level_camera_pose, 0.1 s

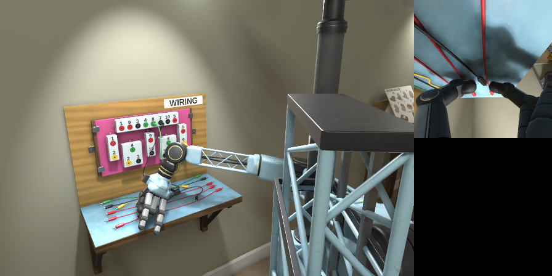R -264 589 942, -52 81 -25, 40 -2 -91, 24, tips 0 -25 157, 30 125 157, 0 22 160, -30 125 157. Base. Camera 1342, 0 29 96, 100 1 0
R434647485448581475540498409024t500500500i500500500m500500500r500500500 B500500500

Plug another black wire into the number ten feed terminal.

R434649485448582475540498408024
